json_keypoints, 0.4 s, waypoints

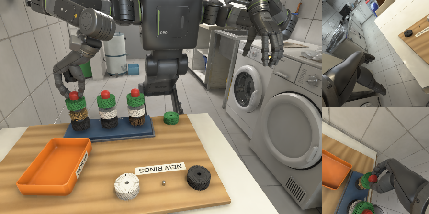R 454 -410 168, 0 0 -100, -27 -96 0, 22, tips 15 27 125, 24 64 126, 6 64 126, -10 40 66, -22 39 59. L 481 183 260, 0 0 -100, -100 0 0, 96, tips 15 12 123, 21 -106 124, 4 -106 125, -13 -107 122, -28 -104 102. Base. Camera 1025 -252 421, -85 18 -49, 20 98 1
{"right": {"points": [454.0, -410.1, 288.5, 459.7, -389.3, 168.6, 448.2, -429.8, 168.4], "thumb": [15.2, 26.9, 124.8], "index": [24.0, 63.9, 126.2], "middle": [6.1, 64.2, 125.5], "ring": [-9.9, 40.3, 65.9], "little": [-21.7, 39.3, 59.1]}, "left": {"points": [481.2, 183.2, 379.8, 423.2, 183.4, 259.8, 539.2, 183.3, 259.8], "thumb": [15.1, 12.0, 123.1], "index": [21.1, -105.7, 124.2], "middle": [4.0, -106.2, 125.3], "ring": [-12.5, -106.9, 121.5], "little": [-28.1, -104.4, 102.2]}, "base": [0.0, 0.0, 0.000]}

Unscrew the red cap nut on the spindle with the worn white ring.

{"right": {"points": [453.6, -410.2, 288.5, 448.2, -398.7, 168.5, 459.3, -421.6, 168.5], "thumb": [16.2, 44.9, 119.8], "index": [23.0, 54.9, 123.2], "middle": [6.1, 57.2, 122.5], "ring": [-9.9, 40.2, 60.7], "little": [-20.5, 40.2, 55.7]}, "left": {"points": [481.0, 183.7, 379.2, 422.9, 183.9, 259.2, 538.9, 183.9, 259.1]}, "base": [0.0, -0.1, 0.000]}
